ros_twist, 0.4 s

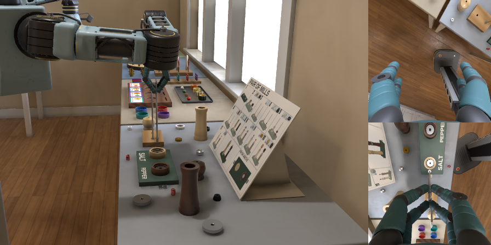R 459 -128 246, 0 0 -100, -87 49 0, 0, tips 18 -8 131, 19 9 131, -19 4 131, -19 -6 130. L 355 299 341, 0 0 -100, 0 -100 0, 112, tips 19 66 131, 19 -66 131, -19 -66 131, -19 66 131. Base. Camera -269 -1203 542, 59 75 -31, 79 -62 1

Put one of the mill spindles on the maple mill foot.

right_twist: {linear: {x: 0.000, y: 0.002, z: -0.001}, angular: {x: 0.00, y: 0.00, z: 0.00}}
right_gripper: {position: 0.000}
right_thumb: {thumb_x: 0.000, thumb_y: -0.015, thumb_z: 0.007}
right_index: {index_x: 0.000, index_y: 0.020, index_z: 0.010}
right_middle: {middle_x: 0.000, middle_y: 0.022, middle_z: 0.012}
right_ring: {ring_x: 0.000, ring_y: -0.022, ring_z: 0.012}
left_twist: {linear: {x: 0.001, y: 0.000, z: 0.000}, angular: {x: 0.00, y: 0.00, z: 0.00}}
left_gripper: {position: 0.112}
left_thumb: {thumb_x: 0.000, thumb_y: 0.000, thumb_z: 0.000}
left_index: {index_x: 0.000, index_y: 0.000, index_z: 0.000}
left_middle: {middle_x: 0.000, middle_y: 0.000, middle_z: 0.000}
left_ring: {ring_x: 0.000, ring_y: 0.000, ring_z: 0.000}
cmd_vel: {linear: {x: 0.000, y: 0.000}, angular: {z: 0.000}}
